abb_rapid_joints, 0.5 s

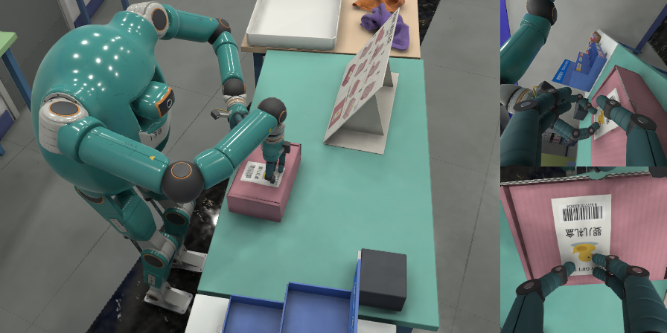R joints 89 33 -70 85 82 -89 -18, 485 -22 94, 0 0 -100, 2 100 0, 24, tips 0 -21 146, 12 20 147, -12 20 146. L joints 31 57 -49 127 54 -3 12, 385 11 148, 41 -91 -7, -29 -6 -96, 36, tips 0 28 146, 12 -26 147, -12 -26 146. Torso joints 469. Base. Camera 742 -883 1139, -24 62 -75, 96 29 -6
T_ROB_R: MoveAbsJ [88.8,32.6,-69.9,85.5,81.9,-89.2,-18.4], vmax, fine, tool0;
T_ROB_R: g_MoveTo 24.3;
T_ROB_R: Set_thumb [0.0,-21.1,145.5];
T_ROB_R: Set_index [11.5,20.3,146.5];
T_ROB_R: Set_middle [-11.5,20.4,146.4];
T_ROB_L: MoveAbsJ [31.0,56.7,-49.1,126.9,53.8,-3.2,11.9], vmax, fine, tool0;
T_ROB_L: g_MoveTo 36.2;
T_ROB_L: Set_thumb [0.0,27.7,145.9];
T_ROB_L: Set_index [11.5,-25.5,146.7];
T_ROB_L: Set_middle [-11.5,-25.6,146.5];
Set_torso [469.1];
Set_base [0.0,0.0,0.0];

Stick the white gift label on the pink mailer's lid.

T_ROB_R: MoveAbsJ [88.3,32.5,-70.2,85.0,81.8,-88.8,-18.7], vmax, fine, tool0;
T_ROB_R: g_MoveTo 27.3;
T_ROB_R: Set_thumb [0.0,-22.1,146.2];
T_ROB_R: Set_index [11.5,20.3,147.0];
T_ROB_R: Set_middle [-11.5,24.2,148.2];
T_ROB_L: MoveAbsJ [35.1,83.1,-46.3,138.8,62.0,-4.9,16.4], vmax, fine, tool0;
T_ROB_L: g_MoveTo 39.5;
T_ROB_L: Set_thumb [0.0,29.3,145.8];
T_ROB_L: Set_index [11.5,-27.7,146.7];
T_ROB_L: Set_middle [-11.5,-27.8,146.4];
Set_base [0.1,0.0,0.0];
